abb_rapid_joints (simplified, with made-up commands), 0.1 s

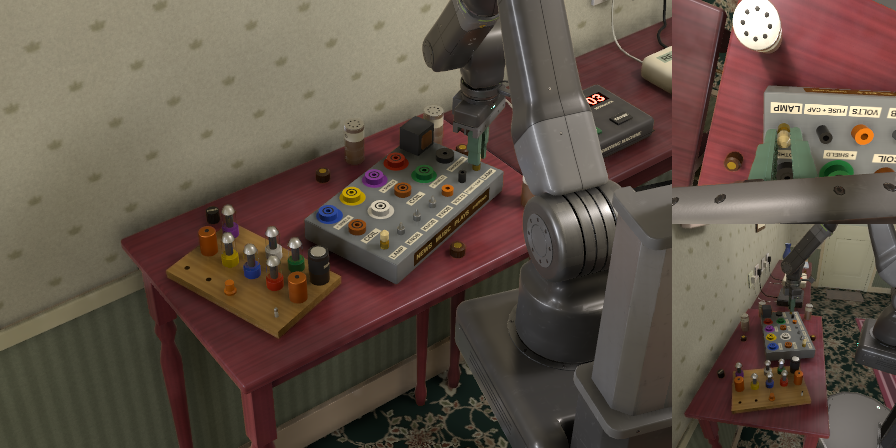R joints -2 45 96 0 39 140, 519 -50 878, 0 0 -100, -67 74 0, 13. Torso joints 494. Camera -954 607 2025, 75 -20 -63, -28 -96 -3
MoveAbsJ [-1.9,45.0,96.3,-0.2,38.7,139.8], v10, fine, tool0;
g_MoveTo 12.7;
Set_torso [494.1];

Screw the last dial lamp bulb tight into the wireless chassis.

MoveAbsJ [-1.9,44.8,96.6,0.0,38.2,165.1], v20, fine, tool0;
g_MoveTo 23.7;
